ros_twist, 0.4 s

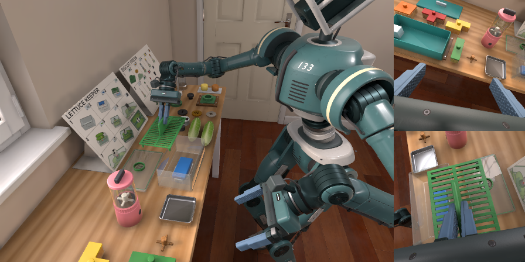R 541 -170 199, 26 51 -82, 88 -47 -1, 8. L 436 377 252, 72 -27 -64, -33 -94 2, 110. Base. Camera 616 717 761, -19 -80 -57, -97 24 -2

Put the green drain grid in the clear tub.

right_twist: {linear: {x: -0.084, y: 0.139, z: -0.024}, angular: {x: -0.02, y: -0.01, z: 0.00}}
right_gripper: {position: 0.000}
left_twist: {linear: {x: 0.000, y: 0.000, z: 0.000}, angular: {x: 0.00, y: 0.00, z: 0.00}}
left_gripper: {position: 0.110}
cmd_vel: {linear: {x: 0.000, y: 0.000}, angular: {z: 0.000}}
